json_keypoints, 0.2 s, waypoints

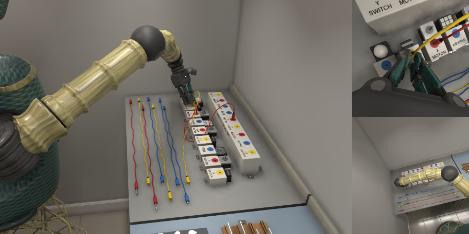R 832 219 66, 23 -33 -91, -83 -56 -1, 12. Base. Camera 175 -1055 810, 36 78 -51, 91 -42 1
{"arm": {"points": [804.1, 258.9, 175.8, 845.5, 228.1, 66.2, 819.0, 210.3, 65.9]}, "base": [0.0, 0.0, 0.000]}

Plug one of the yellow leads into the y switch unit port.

{"arm": {"points": [805.4, 258.4, 164.9, 840.6, 224.7, 54.8, 824.0, 213.6, 54.7]}, "base": [0.1, 0.0, 0.000]}
